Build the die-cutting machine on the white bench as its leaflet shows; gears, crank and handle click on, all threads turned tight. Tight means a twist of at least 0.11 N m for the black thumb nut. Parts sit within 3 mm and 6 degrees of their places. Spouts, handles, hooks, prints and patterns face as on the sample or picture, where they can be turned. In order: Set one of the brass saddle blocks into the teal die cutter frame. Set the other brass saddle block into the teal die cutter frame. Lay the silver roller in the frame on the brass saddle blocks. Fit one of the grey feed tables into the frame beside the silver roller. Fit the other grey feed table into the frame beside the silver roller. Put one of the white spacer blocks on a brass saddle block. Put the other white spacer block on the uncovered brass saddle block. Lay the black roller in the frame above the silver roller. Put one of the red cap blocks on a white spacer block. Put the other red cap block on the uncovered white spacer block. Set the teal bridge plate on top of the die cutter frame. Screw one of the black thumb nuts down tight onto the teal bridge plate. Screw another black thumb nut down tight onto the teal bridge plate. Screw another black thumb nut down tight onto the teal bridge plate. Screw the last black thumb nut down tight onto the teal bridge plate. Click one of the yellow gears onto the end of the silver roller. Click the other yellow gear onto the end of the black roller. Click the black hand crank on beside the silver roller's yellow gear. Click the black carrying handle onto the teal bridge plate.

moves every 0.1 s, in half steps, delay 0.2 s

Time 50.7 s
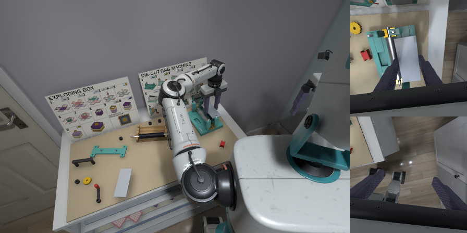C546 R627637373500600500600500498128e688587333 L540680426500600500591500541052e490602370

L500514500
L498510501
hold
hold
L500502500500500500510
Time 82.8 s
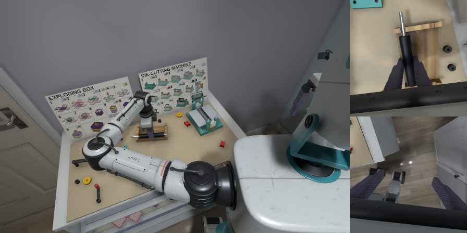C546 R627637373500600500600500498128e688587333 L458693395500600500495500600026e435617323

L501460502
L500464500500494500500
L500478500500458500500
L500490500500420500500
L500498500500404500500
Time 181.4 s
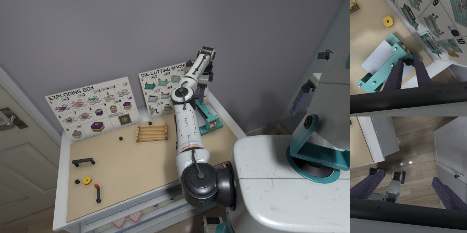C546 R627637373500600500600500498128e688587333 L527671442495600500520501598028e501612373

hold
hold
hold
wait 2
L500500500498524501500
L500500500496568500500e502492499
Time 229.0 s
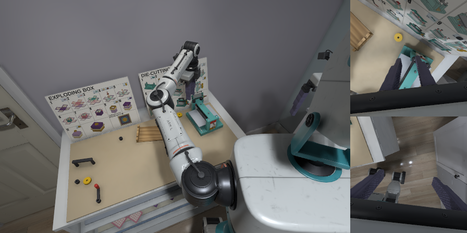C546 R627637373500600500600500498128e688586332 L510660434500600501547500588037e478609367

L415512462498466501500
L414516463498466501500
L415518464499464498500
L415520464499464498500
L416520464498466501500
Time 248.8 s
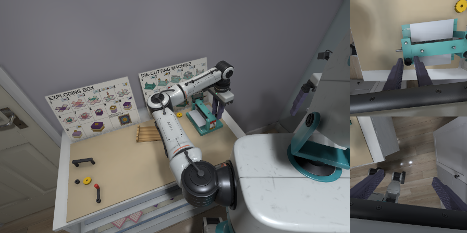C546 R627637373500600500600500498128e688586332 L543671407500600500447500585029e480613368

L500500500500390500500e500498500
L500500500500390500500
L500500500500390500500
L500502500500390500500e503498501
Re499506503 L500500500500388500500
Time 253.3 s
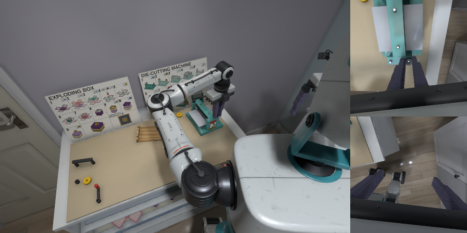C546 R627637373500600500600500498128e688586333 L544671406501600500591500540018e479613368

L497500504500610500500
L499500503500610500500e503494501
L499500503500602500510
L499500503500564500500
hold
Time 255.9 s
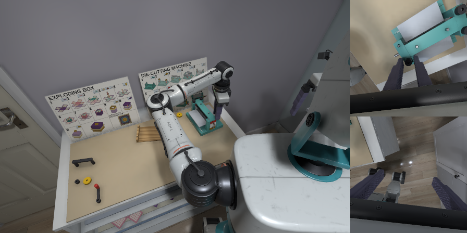C546 R627637373500600500600500498128e688586333 L543671407500600501485499599028e479613368

L500500500499390498500e500498500
L500500500499390498500
L498500501500390500500
L500502500498390501500
L500500500500388500500e503498501
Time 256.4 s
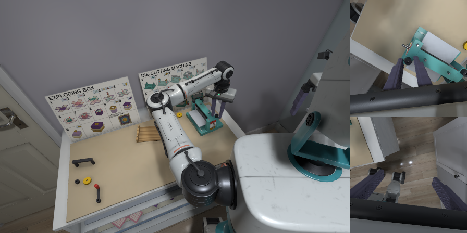C546 R627637373500600500600500498128e688586333 L543671407500600501407500537028e479613368

L500500500500388500500
L500498500500390500500
Re499500498 L500500500500390500500e500496500
L500500500500390500500
L500500500500390500500
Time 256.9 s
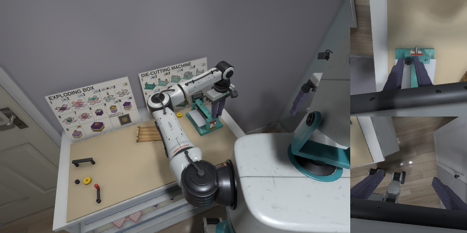C546 R627637373500600500600500498128e688586333 L543671407499600500422499438028e480613368

L502500499500390500500
L500500500500398500500e496496497
L500500500500436500500
L500500500500476500500
hold
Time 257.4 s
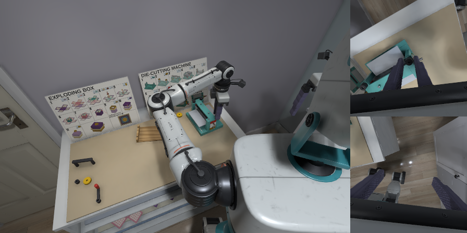C546 R627637373500600500600500498128e688586332 L543671407499600499512499401028e480613368

L500500500502502499472
hold
L500500500500500500500
hold
hold
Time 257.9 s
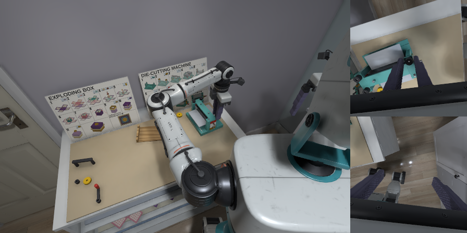C546 R627637373500600500600500498128e688586332 L543671407500600500521500402028e479612368

hold
L499500503500508500500
L499500503500546500500
L499500503500588500500
L499500503500606500500
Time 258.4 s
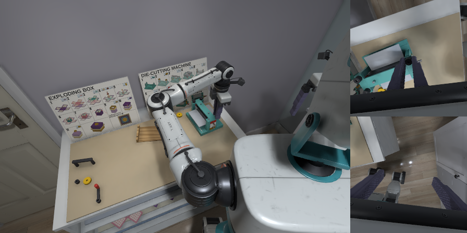C546 R627637373500600500600500498128e688586332 L543671407500600500515500401017e480612368

L499500503500610500500e500498500
L499500503500612500500
L499500503500612500500
L498500501500610500500
Re499500498 L498500501500610500500e497494499
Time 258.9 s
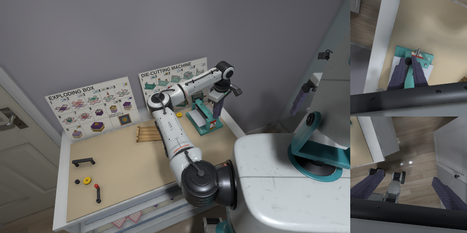C546 R627637373500600500600500498128e688585332 L543671407500600500425500434017e480613368

L498500501500610500500
L498500501500610500500
L498500501500610500500
L498500501500610500500e500498500
L498500501500610500500
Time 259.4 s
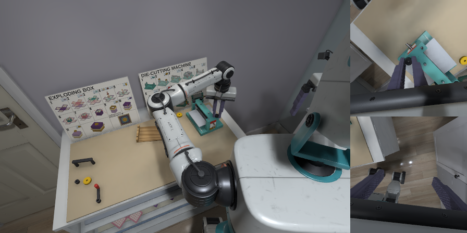C546 R627637373500600500600500498128e688586332 L544671407500600500405500532017e480613368

L498500501500610500500
L498500501500610500500
L496500502500610500500e500496500
Re500506504 L496500502500610500500
L496500502500610500500
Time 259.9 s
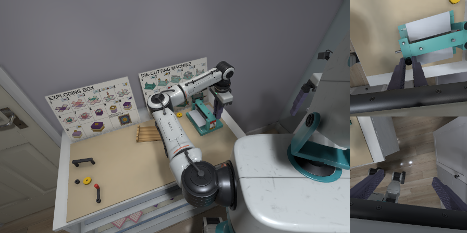C546 R627637373500600500600500498128e688585332 L544671407500600500480500598017e480613368

L496500502500610500500
L496500502500610500500
L497500504500610500500e502496499
L497500504500610500500
L497500504500610500500
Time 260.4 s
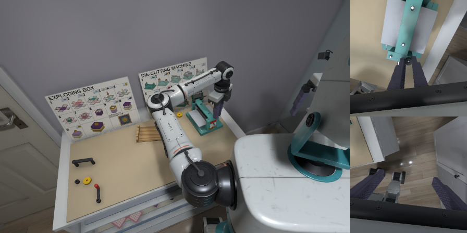C546 R627637373500600500600500498128e688586333 L544671406501600500574500567017e479614368

L497500504500610500500
L497500504500610500500e503496501
L497500504500610500500
L499500503500610500500
L499500503499602498511
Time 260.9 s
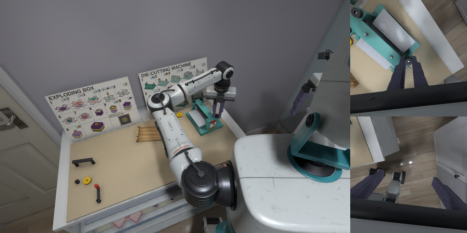C546 R627637373500600500600500498128e688586333 L543671406500600499595500469017e480613368

L499500503499564498500e496494497
hold
hold
hold
L500500500500500500500
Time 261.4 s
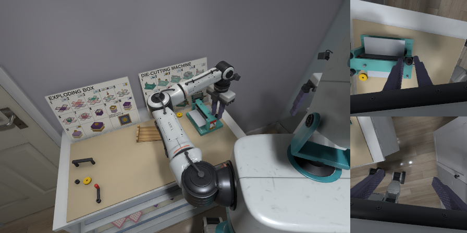C546 R627637373500600500600500498128e688586333 L543671407500600499561500421028e480612368

hold
hold
L502500499500456500500
L502500499500414500500
L500500500500400500500
L500500500500400500500
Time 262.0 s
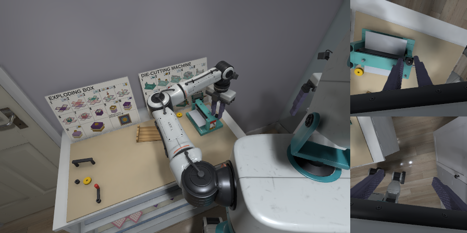C546 R627637373500600500600500498128e688586333 L543671407500600499578500437028e480613368

L500500500500398500500e500496500
L500500500500398500500
L500500500500398500500
L500502500500398500500
L500500500500398500500e503496501
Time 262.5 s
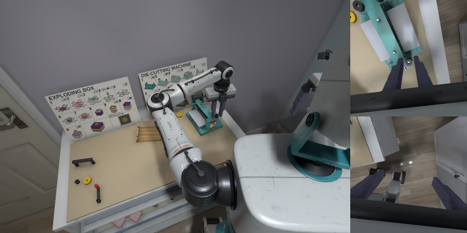C546 R627637373500600500600500498128e688586333 L543671407501600500596500527028e479613368

L500498500500398500500
L500498500500398500500
L498502501500398500500
L498502501500400500500e499494498
L500500500500400500500
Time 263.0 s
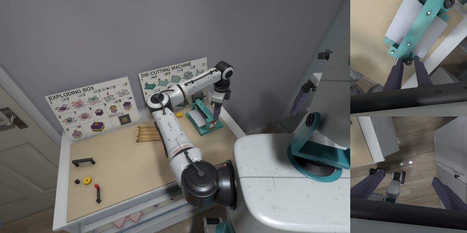C546 R627637373500600500600500498128e688586333 L543671407501600500533500594028e479613368

L500498500498398501500
L500500500498398501500
L500500500500398500500
L502500499500398500500
L500500500500398500500e503496501
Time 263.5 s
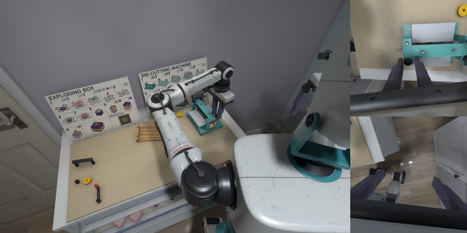C546 R627637373500600500600500498128e688586333 L543671407500600500442500581028e479613368

L500500500500398500500
L500500500500398500500
L499500498500406500500
L500500500500442500500
L500500500500480500500
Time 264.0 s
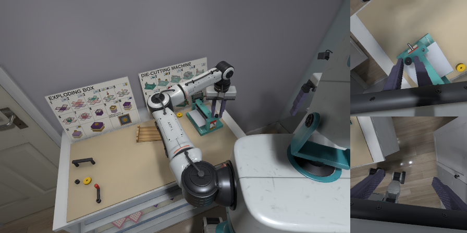C546 R627637373500600500600500498128e688586333 L543671407500600500400500499028e480613368

Le496490497
L500500500500500500472
hold
hold
hold
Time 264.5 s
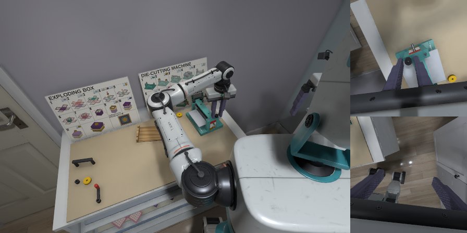C546 R627637373500600500600500498128e688587333 L543671407499600500402499482028e480612368

hold
hold
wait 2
L498500501500508500500
L498500501500546500500
L498500501500586500500
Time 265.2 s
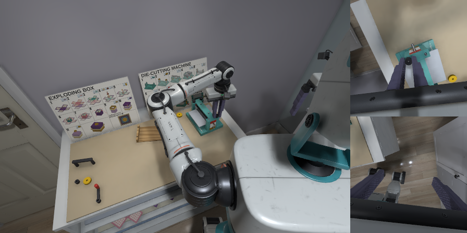C546 R627637373500600500600500498128e688587333 L543671407500600500402500483018e480612368

L498500501500604500500
L498500501500608500500
L498500501500610500500e500496500
L498500501500610500500
L498500501500608500500
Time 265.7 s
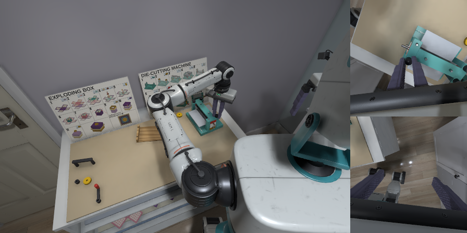C546 R627637373500600500600500498128e688587333 L544671407500600500421500561018e480613368

L496500502500608500500
L496500502500610500500e500496500
L496500502500610500500
L496500502500610500500
L499500503502612499500
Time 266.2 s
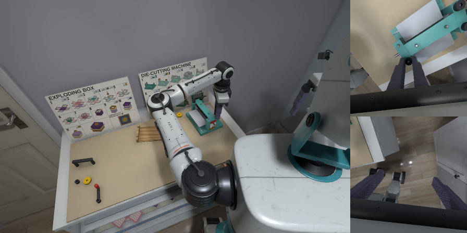C546 R627637373500600500600500498128e688586333 L544671407500600500510500599018e479613368

L501500502502610499500e501496497
L500500500500612500500
L500500500500612500500
L502500499500612500500
L499500498500612500500e503496501
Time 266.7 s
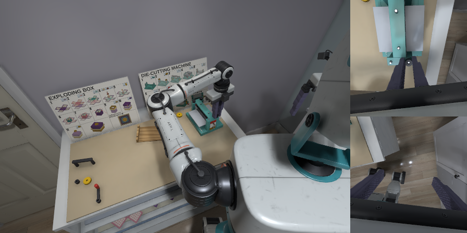C546 R627637373500600500600500498128e688586333 L543671407500600499590500543018e480613368

L499500498500612500500
L497500499500610500500
L497500499500602500500
L497500499500566500500
L497500499500526500500
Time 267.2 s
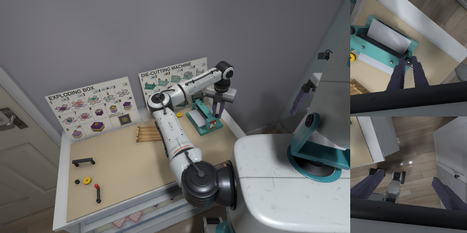C546 R627637373500600500600500498128e688587333 L544671407500600500584500446019e480613368

L498500501
hold
L498500501500500500511
hold
hold
hold
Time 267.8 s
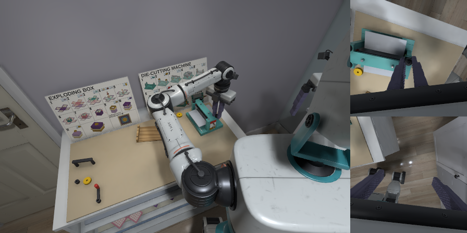C546 R627637373500600500600500498128e688586333 L544671407500600500572500430017e480614368

L500500500500494500500
L500500500500458500500e500492500
L500500500500420500500
L500500500500404500500
L500500500500400500500
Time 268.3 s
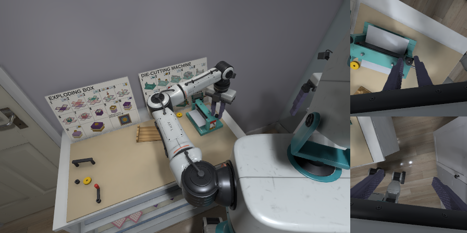C546 R627637373500600500600500498128e688586333 L543671407500600500585500447028e479613368

L500500500500400500500
Re500502500 L500500500500400500500e500496500
L500500500500400500500
L501498502500408500500
L500500500500442500500
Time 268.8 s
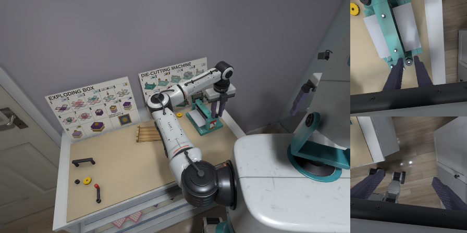C546 R627637373500600500600500498128e688586333 L543671407500600500593500538028e479613368

hold
hold
L500500500500500500472
hold
hold
hold
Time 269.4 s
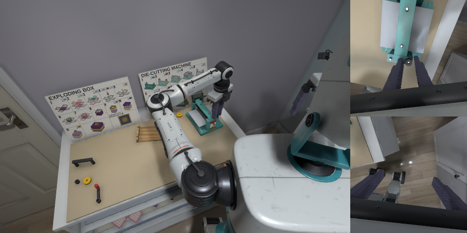C546 R627637373500600500600500498128e688586333 L543671407501600500574500568028e479613368

hold
hold
L500500500500508500500
L500500500500546500500
L500500500500588500500e503494501
L500500500500606500500
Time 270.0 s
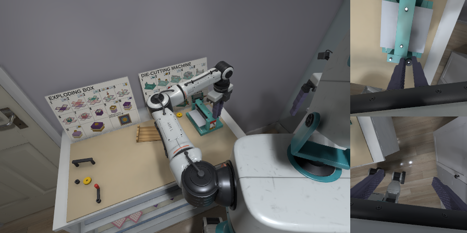C546 R627637373500600500600500498128e688586333 L543671407500600500577500563018e479613368

L499500498500610500500
L499500498500612500500
L499500498500604500500e503496501
L497500499500564500500
L497500499500526500500
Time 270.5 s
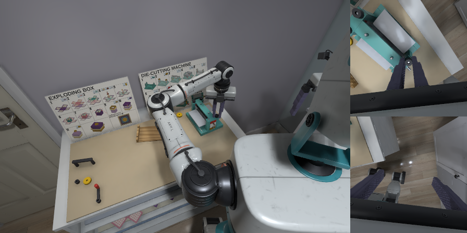C546 R627637373500600500600500498128e688586333 L544671407500600500596499471018e480613368

hold
hold
L497500499500502500510
hold
hold
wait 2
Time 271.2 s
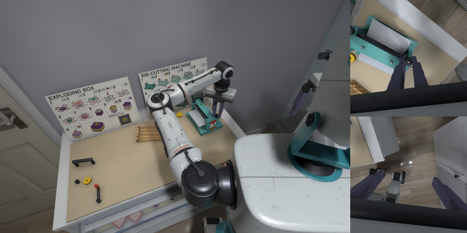C546 R627637373500600500600500498128e688586333 L544671407501600500589499454018e479613368

hold
L500476500
L497454499500498500500
L484456491500492500500
L462474480500484500509
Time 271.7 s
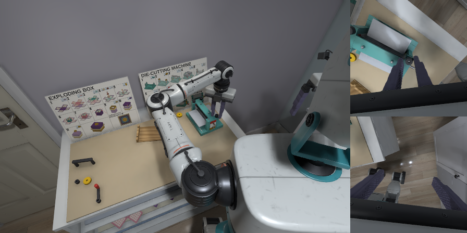C546 R627637373500600500600500498128e688586333 L543669407501600499588499453028e479612368

L437496468498474501500
L421512459498468501500
L416524455500466500500
L419526455500466500500e424508444
L433522466498472501500
